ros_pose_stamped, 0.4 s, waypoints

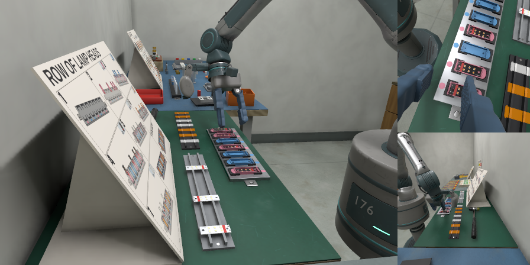R 383 -349 37, 10 49 -87, 97 -25 -3, 49. Base. Camera 783 357 310, -39 -85 -35, -91 40 2
pose: {position: {x: 0.3833, y: -0.3486, z: 0.0372}, orientation: {x: -0.765, y: -0.589, z: -0.197, w: 0.169}}
gripper: {position: 0.0488}
base: {forward: 0.0000, left: 0.0000, turn_left: 0.000}

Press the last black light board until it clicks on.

pose: {position: {x: 0.3891, y: -0.3529, z: 0.0396}, orientation: {x: -0.780, y: -0.593, z: -0.159, w: 0.121}}
base: {forward: 0.0000, left: -0.0002, turn_left: 0.000}
